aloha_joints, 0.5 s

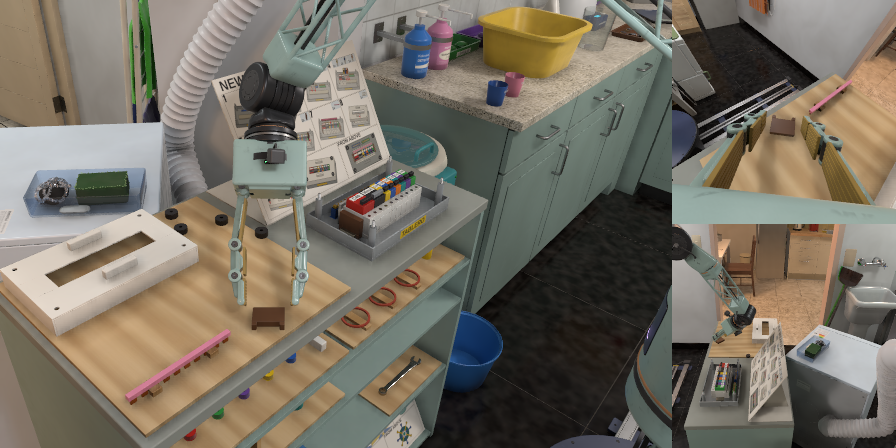R joints -26 54 94 49 62 -145, 621 531 892, -50 50 -71, 71 70 0, 70. Torso joints 126. Base. Camera 84 1038 1511, 52 -65 -55, -75 -65 6
[-0.445, 0.935, 1.636, 0.855, 1.082, -2.525, 0.40, 0.126, 0.000, 0.000, 0.000]

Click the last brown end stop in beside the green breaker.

[-0.445, 0.955, 1.641, 0.872, 1.062, -2.544, 0.40, 0.126, 0.000, 0.000, 0.000]
